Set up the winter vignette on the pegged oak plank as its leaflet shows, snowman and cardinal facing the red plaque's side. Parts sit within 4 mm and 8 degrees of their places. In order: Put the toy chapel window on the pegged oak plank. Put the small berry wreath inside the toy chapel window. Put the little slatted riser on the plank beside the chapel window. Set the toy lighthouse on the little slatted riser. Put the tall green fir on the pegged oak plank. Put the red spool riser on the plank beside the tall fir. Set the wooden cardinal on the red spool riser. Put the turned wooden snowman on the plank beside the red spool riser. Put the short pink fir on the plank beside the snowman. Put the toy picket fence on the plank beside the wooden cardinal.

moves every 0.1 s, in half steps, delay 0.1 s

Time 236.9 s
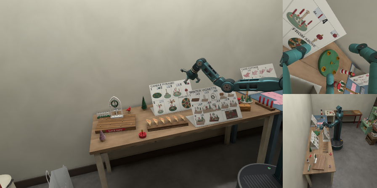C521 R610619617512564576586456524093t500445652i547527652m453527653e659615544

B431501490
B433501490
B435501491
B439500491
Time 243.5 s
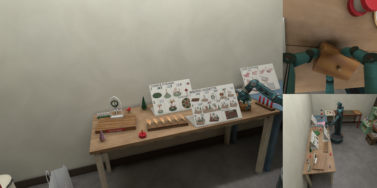C521 R713687593515597519598488482058t500466652i533519652m466519652e762655534

Rt500504499i490495497m511494497
Rt500503499i491496498m510495497
R501496498t500503499i492497498m508496498
R503478493t500502499i493497498m508496498
R506456483500498500500t500503499i491496498m510496497
R514440460507492499500t500504499i490496498m511495497
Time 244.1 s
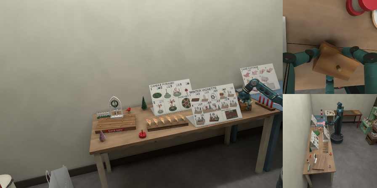C521 R713682592515597519598489483059t500465651i533519652m466520652e761655534

R522436433513486500500t500505499i489495497m512494497
R530446415521480503500t500506499i488495497m513494497
R534456408525476507500i488495497m513494497
R527458404527470517500t500505499i488495497m512495497
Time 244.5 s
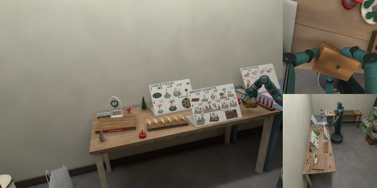C521 R719670576508594534600494495058t500466652i533519652m466520652e765664524

R516452404527466523500t500504499i490496497m511496497
R497444411521466530500t500503499i491497498m510496498
R479438422514466533500i491497498m510497498
R465442442507472528500i491497498m510497498
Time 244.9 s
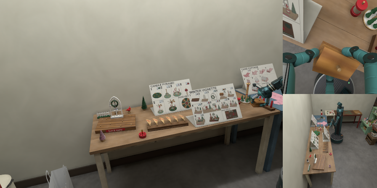C521 R718658557478585548597514520058t500465652i533519652m466520652e770671515

R459450461502480521500t500503499i491498498m510497497
R472470480499490511500i491498498m511497497
Ri490498498m511497497
Rt500504499i489497497m512496497
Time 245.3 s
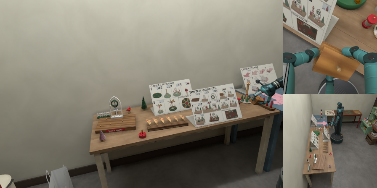C521 R712652552466582546593522529058t500465652i533519652m466520652e768669515

R500500500i489497497m512496497
Ri488497497m513496497
Ri488497497m513496497 B504500501
Ri488497497m513496497 B510500503
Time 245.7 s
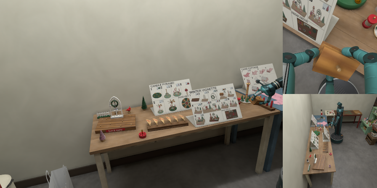C521 R712652552466582546593523529058t500465652i533519652m466520652e767669515

Ri488497497m513496497 B518500505
Ri488497497m513496497 B525500506
Ri488497497m513496497 B532500508
Ri488497497m513496497 B539500510
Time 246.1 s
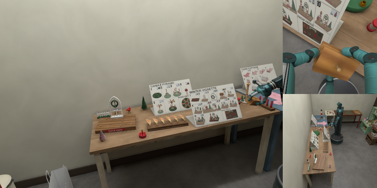C521 R701652551465582545593523530058t500465652i533519652m466520652e757669516

Ri488497497m513496497 B546501512
Ri488497497m513496497 B551501513
Ri488498497m513496497 B556501513
R497500501i488498497m513496497 B560501513
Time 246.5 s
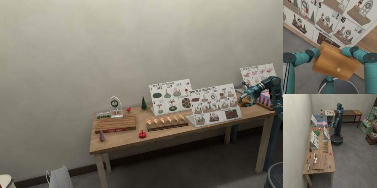C521 R677652548464582544591522534058t500465652i533519652m466520652e735669515

Rt500503499i488498497m513496497 B565501515
Ri488498497m513496497 B568501516
Ri488498497m513496497 B570501517
Ri487497497m514496496 B572501518
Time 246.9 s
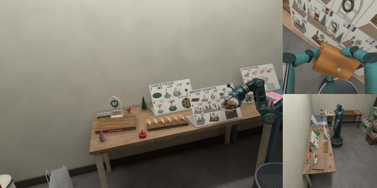C521 R645652543462582542590522538058t500465652i533519652m466520652e705669513

Rt500504499i487497497m515496496 B573501518
Ri487497497m515496496 B574501518
Ri486497497m515496496 B573501518
Ri486497496m514496496 B572501517
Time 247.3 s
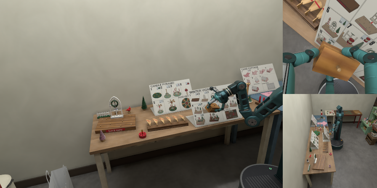C521 R611652536459582540588522543058t500465652i533519652m466520652e672669509

Ri486497497m514496497 B570501517
Ri486497497m514496497 B567501516
Ri486497497m514496497 B563501516
Ri486497496m515496496 B559501514
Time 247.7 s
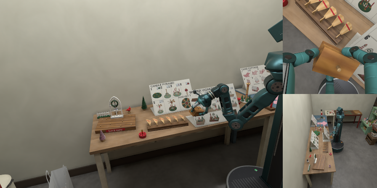C521 R580652528458582538585522547058t500465652i533519652m466520652e642669503

Ri486498496m514496496 B554501513
Ri486498497m514496497 B549501512
Ri487498497m514497497 B543501510
Ri486498497m515496496 B537500508
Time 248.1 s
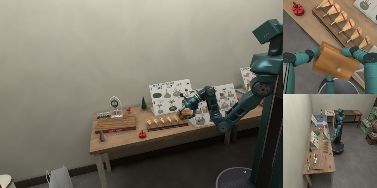C521 R557652520456582536583522550058t500465652i533519652m466520652e620669498

Ri486498497m515496496 B531500506
Ri486498497m515496496 B523500506
Ri486498496m515496496 B515500505
Rt500503499i486498496m515497496 B508500502
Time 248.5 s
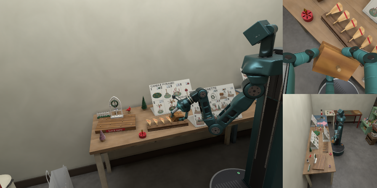C521 R546652517456582536583522552058t500465652i533519652m466520652e610669496

Ri486498496m515497496 B505500501
Ri486498497m515496496 B507500499
Rt500504499i485497496m517495495 B513500497
Rt500505499i484497496m518495495 B521500494
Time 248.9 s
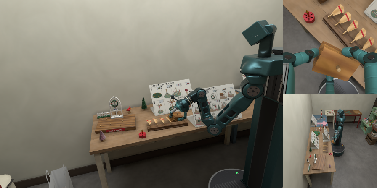C521 R543651517455582536583523552058t500465651i533519651m466519652e606669496

Ri484497496m518495495 B529500492
Ri484497496m517496496 B537500490
Ri485498497m515497496 B543500489
Rt500504499i486498497m515497496 B548500487
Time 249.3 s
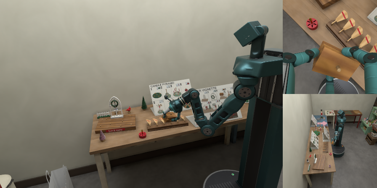C521 R529651518456582537584523550058t500465651i533519651m466519652e592669495

Ri486498497m515497496 B553499486
Rt500503499i485498496m515497496 B559499485
Ri485498496m515497496 B563499485
Ri485498496m515497496 B566499485
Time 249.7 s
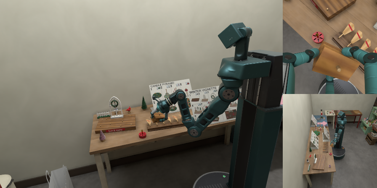C521 R507652520458582539586522546058t500465651i533519651m466519652e568669495

Ri484497497m517496496 B569499483
Rt500504499i484497496m518496495 B572499483
Ri484497496m518496495 B573499482
Ri484497496m516497496 B574499482
